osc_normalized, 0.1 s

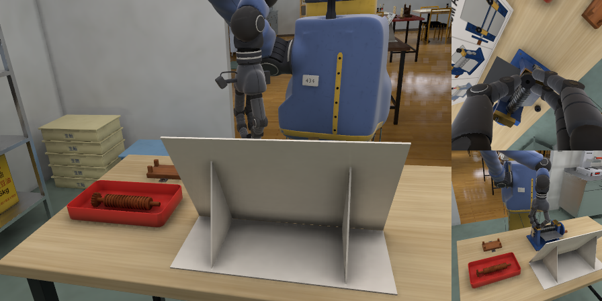R 772 -40 171, 1 1 -100, -73 -68 -1, 18, tips 0 -22 176, 15 19 177, -15 19 177. Camera 1589 312 492, -82 -43 -38, -44 89 -7

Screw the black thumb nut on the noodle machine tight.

[0.000, 0.001, 0.000, 0.003, -0.001, -0.307, 0.95, 0.000, 0.000, 0.000, 0.000, 0.000, 0.000, 0.000, 0.000, 0.000]
